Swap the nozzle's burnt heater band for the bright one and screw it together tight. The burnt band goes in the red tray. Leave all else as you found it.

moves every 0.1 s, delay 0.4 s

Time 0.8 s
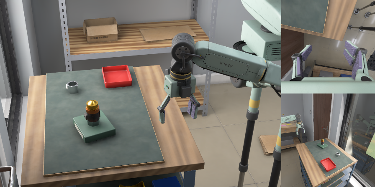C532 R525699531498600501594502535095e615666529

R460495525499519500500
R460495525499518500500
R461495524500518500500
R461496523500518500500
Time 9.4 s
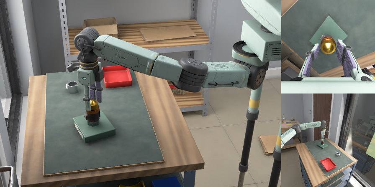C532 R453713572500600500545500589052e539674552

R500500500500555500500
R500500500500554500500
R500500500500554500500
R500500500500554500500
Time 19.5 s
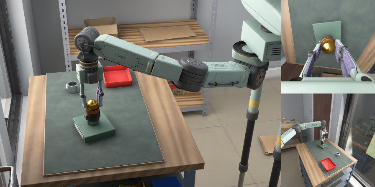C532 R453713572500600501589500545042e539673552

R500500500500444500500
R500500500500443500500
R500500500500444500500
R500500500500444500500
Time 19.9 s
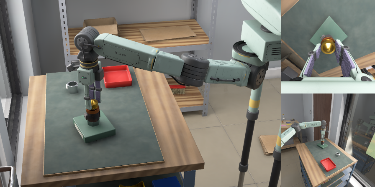C532 R453712572500600500526500597042e540669553

R500500500500443500500e499500501
R500500500500443500500
R500500500500443500500e500498501
R500500500500443500500e500503498
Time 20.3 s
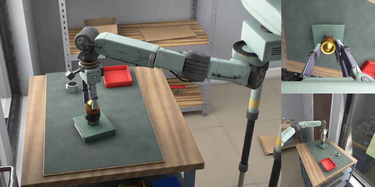C532 R453712572500600500446500584042e541666554

R500500500500442500500
R500500500500442500500
R500500500500443500500
R500500499500448500500
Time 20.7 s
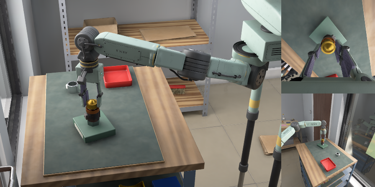C532 R453712572500600500402500518042e541665554

R500500499500466500500
hold
R500500499500498500500
hold
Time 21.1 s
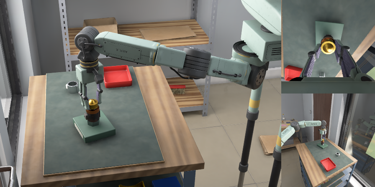C532 R453712573500600500421500439042e541664555

R500500499500501500510
R500500499500506500500
R500500500500515500500
R500500501500532500500
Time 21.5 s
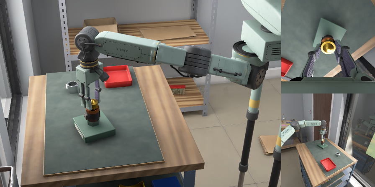C532 R453712573500600500435500424042e542662556

R500500501500547500500
R500500500500553500500
R500501500500554500500
R500500500500554500500
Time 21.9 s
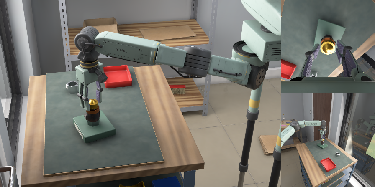C532 R453712572500600500423500436052e542663555

R500500500500555500500
R499500500500556500500
R500500500500555500500
R500500500500556500500
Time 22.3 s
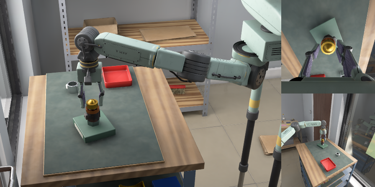C532 R454712572500600500400500507052e541666554

R500500500500555500500
R500500501500556500500
R500500501500554500500
R500500500500554500500
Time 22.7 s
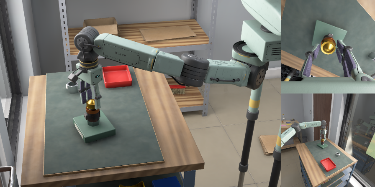C532 R453712572500600500436500577052e540670553

R500500500500555500500
R500501500500555500500
R500500500500554500500
R500500500500555500500
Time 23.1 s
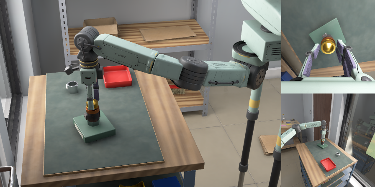C532 R453712573500600500512500599052e539672552

R500500500500555500500
R500500500500556500500
R500500500500551500500
R500500500500533500500
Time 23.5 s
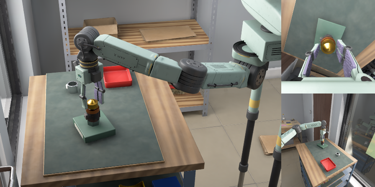C532 R453712572500600500580500560052e538675552

hold
hold
R500500500500500500500
hold
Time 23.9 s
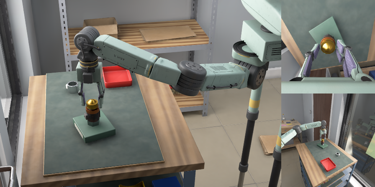C532 R453712572500600500599500489052e537677551

hold
R500500500500499500483
R500499500500497500500
R500497500500491500500
R500496500500483500500
R500497500500467500500
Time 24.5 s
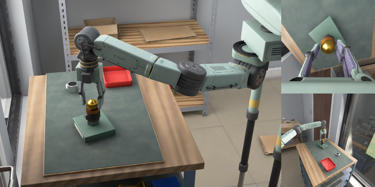C532 R453712572500600500599500484052e537677551

R500497500500452500500
R500497500500445500500
R500497500500444500490
R500497500500444500500
